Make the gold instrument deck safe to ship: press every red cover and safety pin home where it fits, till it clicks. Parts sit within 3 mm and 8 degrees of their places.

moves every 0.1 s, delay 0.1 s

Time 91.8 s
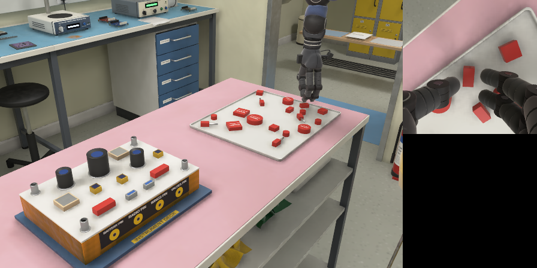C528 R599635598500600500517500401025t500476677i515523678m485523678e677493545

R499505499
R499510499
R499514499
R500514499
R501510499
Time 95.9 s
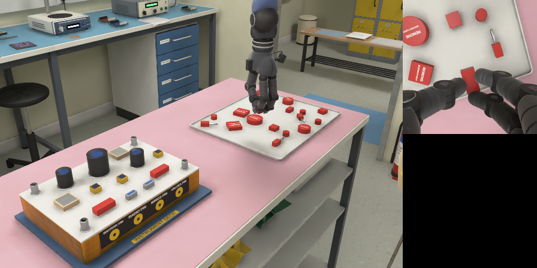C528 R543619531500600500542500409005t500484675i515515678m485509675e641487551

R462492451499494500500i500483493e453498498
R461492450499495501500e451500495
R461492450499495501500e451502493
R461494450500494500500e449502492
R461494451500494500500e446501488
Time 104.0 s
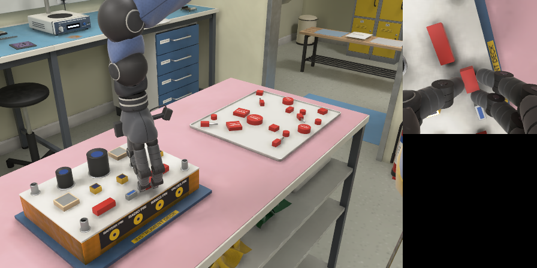C528 R469625442506600496548494413011t500481677i515518678m485512679e538495509

Rt500512495i500490496m500492495
hold
Rt500512495i500489496m500493497
Rt500514494i500487495m500493497
Rt500515494i500486495
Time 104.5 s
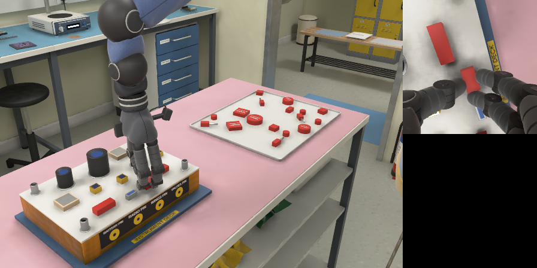C528 R469625442506600496548494413005t500484676i515516677m485507676e538495509

hold
hold
Rt500516493i500484494m500491497
R501501499t500518491i500482492m500489495
R501502499t500521490i500480492m500488495
R501504499
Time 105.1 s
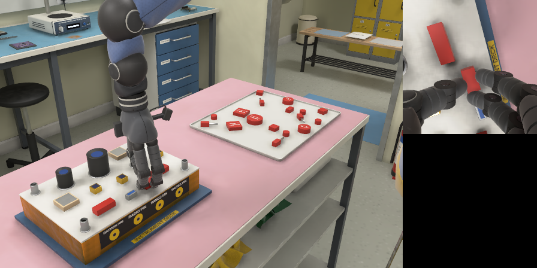C528 R469625442506600496548494413004t500485675i515516678m485507676e538495509

R501507499
R502509499
R502509499
R502508498i500481493m500487494
R502502498
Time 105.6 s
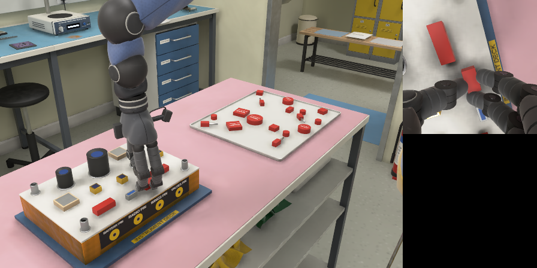C528 R469626442505600497548495413002t500486675i515517678m485506676e538496509

R502496498
R502496499
hold
hold
hold
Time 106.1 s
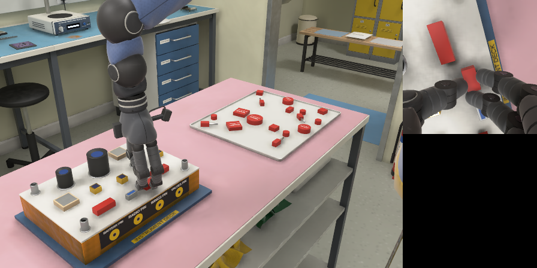C528 R469625442506600496548494413002t500486675i515516678m485505676e538496509

Rt500511495i500490496m500495497
R502498499t500501500i500501500m500501500
R502499499t500499500i500502500m500502500
Rt500498500i500503500m500502500
Rt500497499i500503500m500503500
R502497499t500492500i500507500m500513501
R502491499t500481500i500514500m500519500
R503484501500502500500t500486501i500510500m500524501e504489504
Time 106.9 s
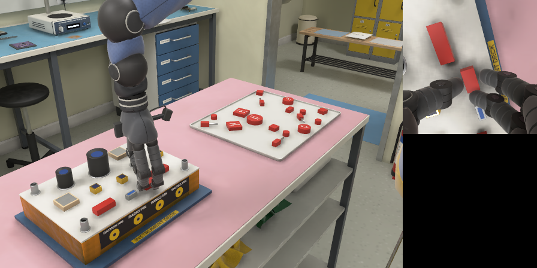C528 R469625442506600496548494413017t500478676i515523678m485513677e538496509

R510479508500509500500t500492501m500520501
R519478516501517500500i500502500m500509501
R530483525501525500500m500501501
R537487532500532500500
R542492537500536500500e553504539
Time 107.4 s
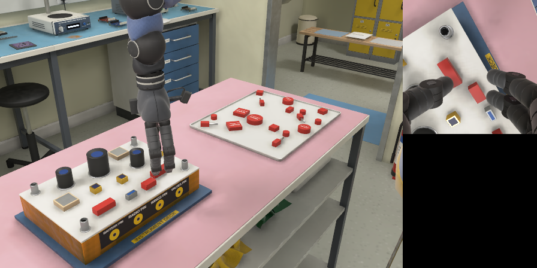C528 R481615453503600495513495401043t500467677i515532678m485533678e554491523

R542495537501537500500e553505535
R542498536502537500500e554506531
R543500536501537499500e555506529
R541499536501537499500
R543503536501537499500
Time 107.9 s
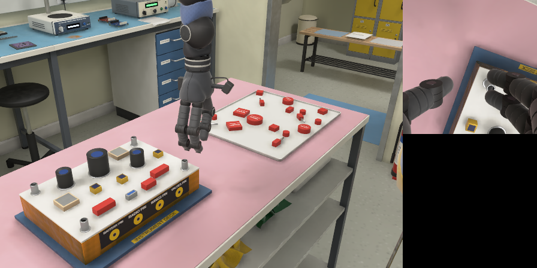C528 R504614473500600496447496415042t500467677i515532678m485532678e583494540

R542501537501537499500
R542504537501537499500e557504517
R542506537502537499500
R542507536502537499500
R543508536501538499500
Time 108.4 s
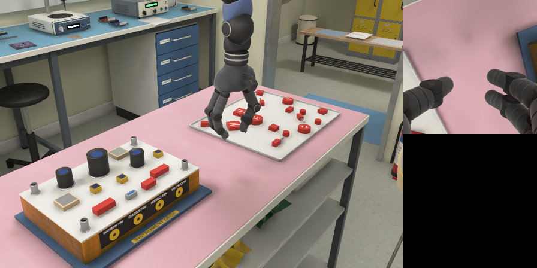C528 R527617494498600498405498470042t500467677i515532678m485532678e615497549

R542508537501537499500e556504506
R543511537501537498500e555504504
R542512536501537498500e554505502
R541515535501536499500e551506499
R537518533501533499500
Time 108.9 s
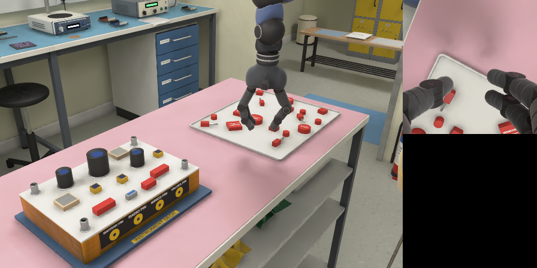C528 R550624515499600500408499538042t500467677i515532678m485532678e644499551

R531520527501527499500
R523521519500520499500
R512518510500511500500
R505514503501504500500
R501507499
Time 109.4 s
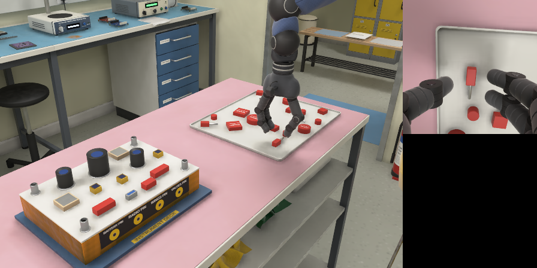C528 R560635524500600499424501565042t500467677i515532678m485532678e654504549

R500501498
hold
hold
hold
hold
R499498498
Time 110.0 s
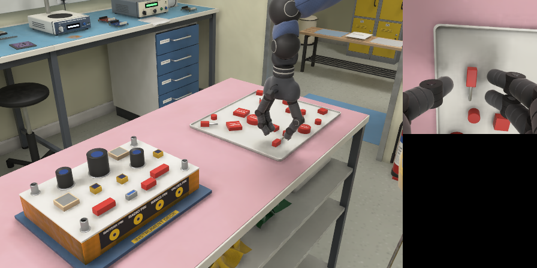C528 R561635524500600500424500565042t500467677i515532678m485532678e654504549

hold
hold
hold
R500500500t500506500i500494500m500495500
R500502501500501500500
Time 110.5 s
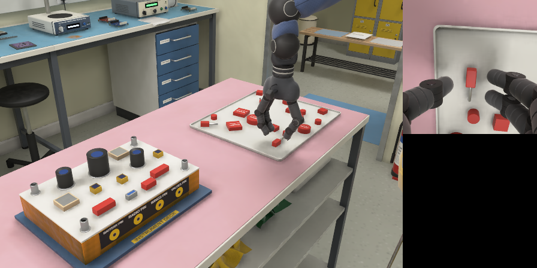C528 R560635524500600500424500565042t500467677i515532678m485532678e654504549

R500504501t500506500i500494500m500495500
R500504500t500503499i500497499
R500504499t500507498i500495499m500494499
R500505499t500501500i500499500m500498500
R500509499e498503500
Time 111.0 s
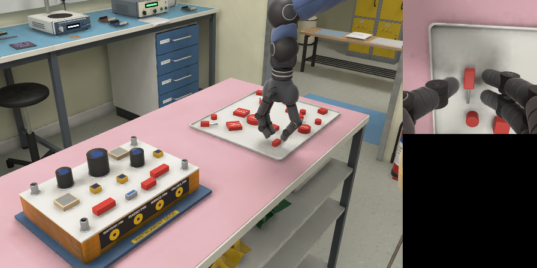C528 R560638525500600500425500566025t500476676i515524678m485524678e654505549

R500513499t500497501i500502500m500501500e497504500
R500510499m500501500
R500505498i500501500
hold
hold
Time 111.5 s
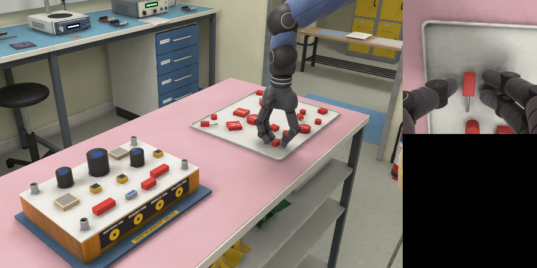C528 R560643525500600500425500566028t500474677i515525678m485525678e652507549

R500499499t500504500i500496500m500496500
R500500499t500505500
Rt500505500i500495500m500495500
Rt500505500i500495500m500495500
Rt500505500m500495500
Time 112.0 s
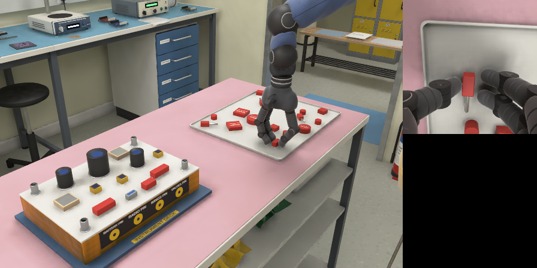C528 R560643526500600500425500566021t500479677i515523678m485521678e652507549

Rt500505500i500495500m500495500
Rt500505500i500494500m500495500
Rt500501500m500499500
Ri500493500m500501500
Rt500506498i500494498m500495498
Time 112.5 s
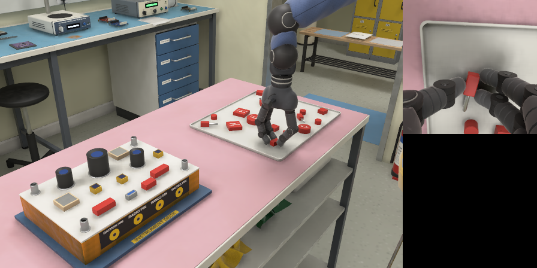C528 R560643526499600500425499566014t500483677i515522679m485517679e652507549

Rt500515493i500488495m500488495
Rt500523489i500481492m500481492
R501499498t500524488i500480492m500480492
R501492497t500522489
R499483496500499500500
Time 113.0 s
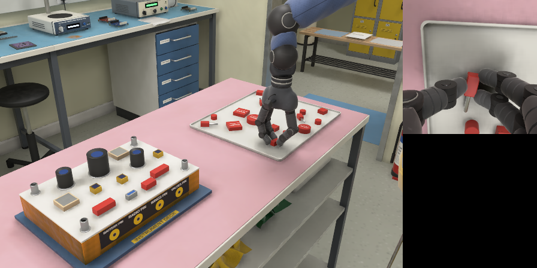C528 R560642525500600500425500566010t500485676i515520678m485516678e653507549

R493473490500494500500
R487466481500489500500
R479462469500483500500e477486503
R472461461500478499500e465485504
R468463456500475499500e458487503
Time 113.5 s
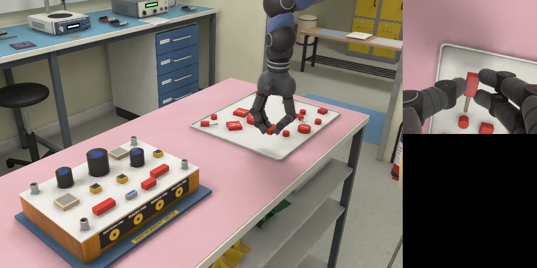C528 R551625513499600500411499546010t500485676i515520678m485516678e644500550

R467466454500473500500e453489500
R466469451500472500500e449487499
R465471450500472500500
R465475450500471500500
R464479449500470500500e441492490
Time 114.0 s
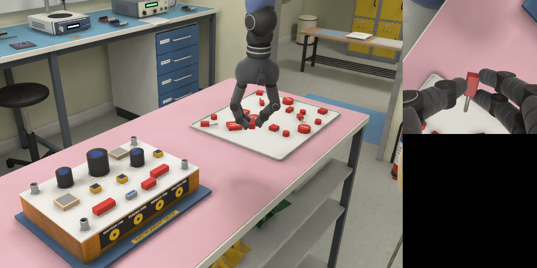C528 R533609488498600501400498495010t500485676i515520678m485516678e615494549

R463483448500470500500e438493486
R462487447500470500500e438493483
R462494446499469500500e438498479
R463501446499470501500
R465512449499471501500e441494473
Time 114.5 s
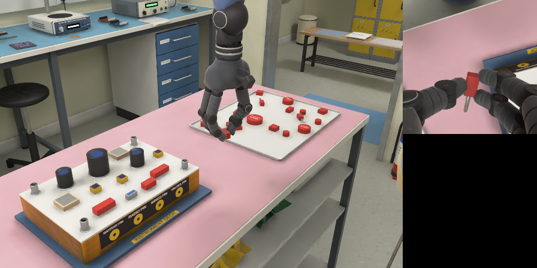C528 R512605460498600500419499441010t500485676i515520678m485516678e579492538

R468522454499473501500e445495471
R473535462499478501500e457514474
R481547471499484501500
R488548482500490501500
R495543491500495501500
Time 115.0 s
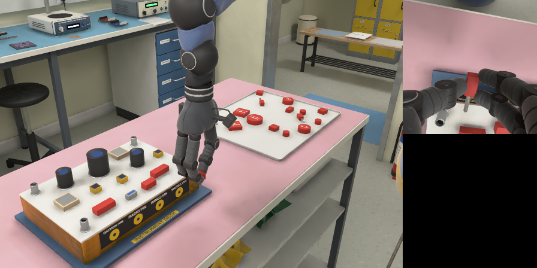C528 R499625442499600499446499416010t500485676i515520678m485516678e556500524

R499531496
R501521499500500502500e503515500
R501511499
hold
R501499499500500500500
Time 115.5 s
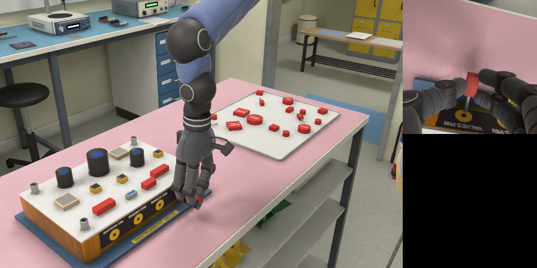C528 R498635441498600499447497415010t500485676i515520678m485516678e555507523

hold
hold
R498499500500501500500
R496500502499502500500
R495500503
R496500503
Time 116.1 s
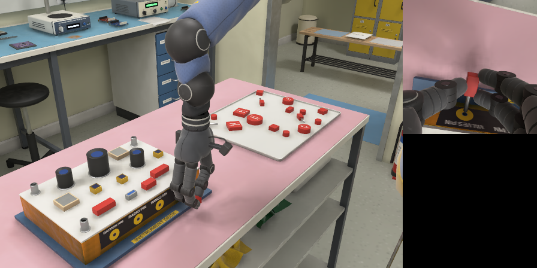C528 R497636442498600497446497416010t500485676i515520678m485516678e556507524

R495499503
R494498503
R494498504t500522490m500480491
R494499504
R495499504
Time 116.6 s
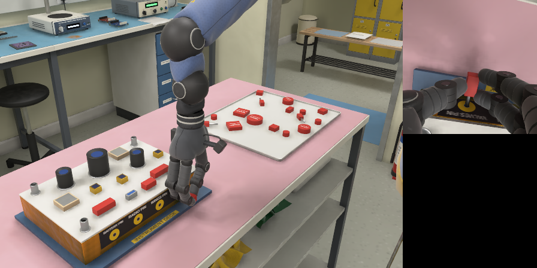C528 R494636444498600497446497416010t500485676i515520678m485516678e556507524

R494499504
R496499503
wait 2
Rt500517492i500485494m500483493
Rt500507497i500494498m500493498
Rt500499500i500501500m500501500
Rt500498500i500502500m500502500
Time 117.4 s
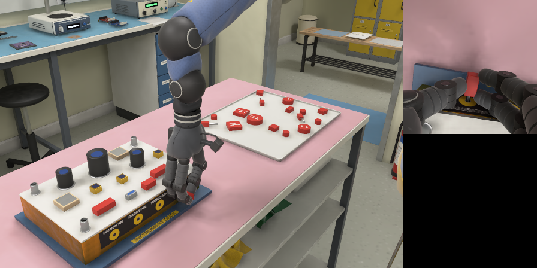C528 R493636445498600497446497416012t500484676i515521678m485517678e557507524

Rt500497500i500503500m500503500
Rt500496500i500503500m500503500
Rt500492500i500505500m500506500
Ri500503500m500505500
Ri500499500m500503500
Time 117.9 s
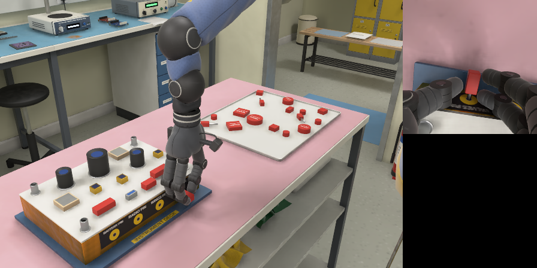C528 R493636446498600497446497416026t500476676i515526678m485523678e557507524

hold
hold
R504499495
R508499491
R512499489
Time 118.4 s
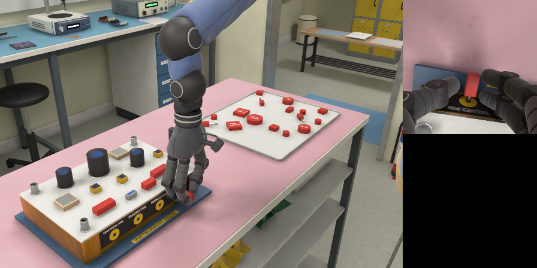C528 R494636445498600497446497416026t500475676i515524678m485524678e557507524

R514499488500499500500e499501498
R515500488
R513500490500498500500
R513502495500498499500
R511503502500498499500
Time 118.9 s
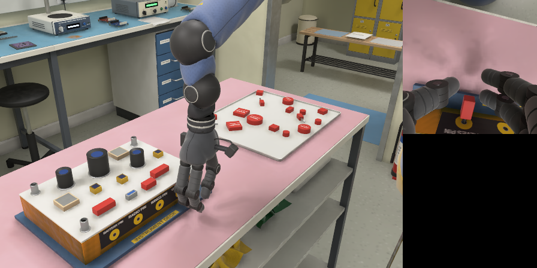C528 R502636440498600498448497414026t500475676i515524678m485524678e557508524

R509502507
R507500509
R503499507
R499499505
R496499504
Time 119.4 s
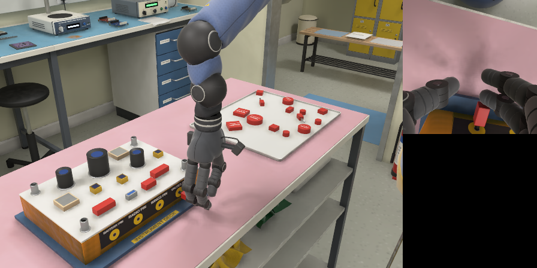C528 R504637444498600497449497414026t500475676i515524678m485524678e561508527

R495499503
R494499504
R493499505
R492499506m500498499
R490498507501501501500m500497499
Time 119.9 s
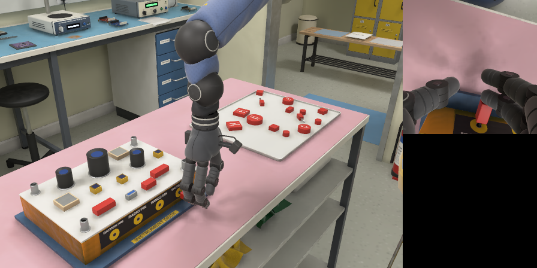C528 R503637446499600497450497413028t500475676i515524678m485526679e561508527

hold
Rm500496499
R501499497e500497501
R505498494m500496499
R505498495
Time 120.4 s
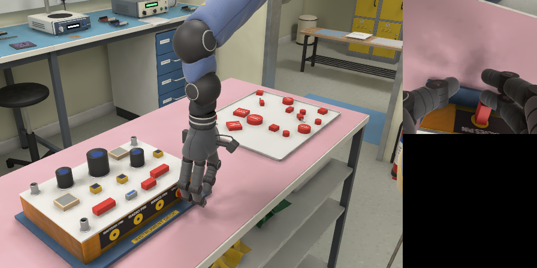C528 R502637446498600497450497413026t500475676i515524678m485524678e561507527

R503498497m500499500
Rm500501500
R501499498
Rm500502501
hold
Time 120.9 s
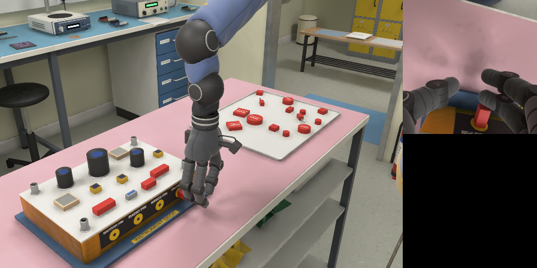C528 R503637445498600498450497414026t500475676i515524678m485524678e561507527

Rm500501500
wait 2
R501492499t500492500i500508500m500508500
R501484500
R503474506500501500500
R506469515500503500500
